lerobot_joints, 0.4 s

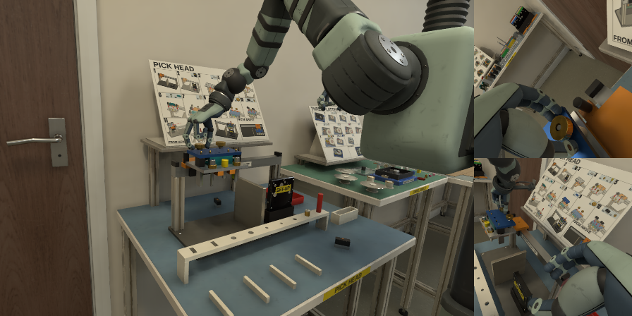R joints 141 73 63 129 45 -28 -31, 379 -149 398, -29 50 -82, 87 50 -1, 35, tips 12 15 104, 20 63 105, 5 64 105, -9 34 55. L joints 141 -5 11 105 48 -32 73, 478 280 277, 0 -1 -100, -1 -100 1, 35, tips 12 -15 104, 20 -63 105, 6 -63 105, -9 -34 55. Torso joints 780. Base. Camera -170 629 401, 79 -58 -21, -58 -81 5
{"right_j1.pos": 140.7, "right_j2.pos": 73.1, "right_j3.pos": 63.4, "right_j4.pos": 129.2, "right_j5.pos": 44.8, "right_j6.pos": -28.1, "right_j7.pos": -31.4, "right_grip.pos": 44, "right_thumb_x.pos": 12.4, "right_thumb_y.pos": 15.5, "right_thumb_z.pos": 104.2, "right_index_x.pos": 19.6, "right_index_y.pos": 63.1, "right_index_z.pos": 105.2, "right_middle_x.pos": 5.4, "right_middle_y.pos": 63.9, "right_middle_z.pos": 104.9, "right_ring_x.pos": -8.6, "right_ring_y.pos": 34.1, "right_ring_z.pos": 55.1, "left_j1.pos": 140.7, "left_j2.pos": -4.9, "left_j3.pos": 11.3, "left_j4.pos": 105.4, "left_j5.pos": 48.4, "left_j6.pos": -32.3, "left_j7.pos": 73.3, "left_grip.pos": 43, "left_thumb_x.pos": 12.2, "left_thumb_y.pos": -15.4, "left_thumb_z.pos": 104.5, "left_index_x.pos": 19.8, "left_index_y.pos": -63.1, "left_index_z.pos": 104.8, "left_middle_x.pos": 5.5, "left_middle_y.pos": -63.0, "left_middle_z.pos": 104.9, "left_ring_x.pos": -8.8, "left_ring_y.pos": -34.0, "left_ring_z.pos": 54.9, "t1.pos": 779.8, "forward.pos": 0.0, "left.pos": 0.0, "turn_left.pos": 0.0}

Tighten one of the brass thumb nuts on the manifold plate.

{"right_j1.pos": 140.7, "right_j2.pos": 73.3, "right_j3.pos": 63.5, "right_j4.pos": 129.3, "right_j5.pos": 44.9, "right_j6.pos": -28.1, "right_j7.pos": -31.4, "right_grip.pos": 44, "right_thumb_x.pos": 12.5, "right_thumb_y.pos": 15.4, "right_thumb_z.pos": 104.2, "right_index_x.pos": 19.6, "right_index_y.pos": 63.2, "right_index_z.pos": 105.1, "right_middle_x.pos": 5.4, "right_middle_y.pos": 64.3, "right_middle_z.pos": 104.9, "right_ring_x.pos": -8.6, "right_ring_y.pos": 34.2, "right_ring_z.pos": 54.4, "left_j1.pos": 133.7, "left_j2.pos": -6.2, "left_j3.pos": 9.8, "left_j4.pos": 92.0, "left_j5.pos": 56.1, "left_j6.pos": -50.9, "left_j7.pos": 83.4, "left_grip.pos": 44, "left_thumb_x.pos": 12.3, "left_thumb_y.pos": -15.4, "left_thumb_z.pos": 104.5, "left_index_x.pos": 19.8, "left_index_y.pos": -63.3, "left_index_z.pos": 104.8, "left_middle_x.pos": 5.5, "left_middle_y.pos": -62.9, "left_middle_z.pos": 104.9, "left_ring_x.pos": -8.8, "left_ring_y.pos": -34.1, "left_ring_z.pos": 54.5, "t1.pos": 779.9, "forward.pos": 0.0, "left.pos": 0.1, "turn_left.pos": 0.0}
